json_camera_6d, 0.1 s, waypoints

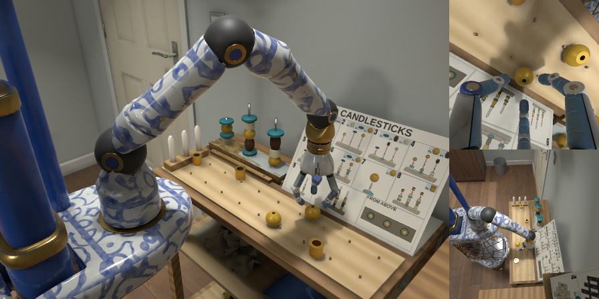R 245 132 1026, 3 88 47, -74 -30 61, 56, tips 0 -36 147, 31 18 147, -31 18 147. Base. Camera 688, -4 -88 -47
{"arm": {"position": [0.245, 0.132, 1.026], "rotation": [-0.675, 0.371, -0.638, -0.737, -0.298, 0.606], "gripper": 0.056, "thumb": [0.000, -0.036, 0.147], "index": [0.031, 0.018, 0.147], "middle": [-0.031, 0.018, 0.147]}, "base": [0.000, 0.000, 0.000]}

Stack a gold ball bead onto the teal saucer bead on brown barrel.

{"arm": {"position": [0.246, 0.158, 1.039], "rotation": [-0.669, 0.373, -0.643, -0.742, -0.292, 0.603], "gripper": 0.046, "thumb": [0.000, -0.030, 0.146], "index": [0.025, 0.014, 0.145], "middle": [-0.025, 0.014, 0.145]}, "base": [0.000, 0.000, 0.000]}
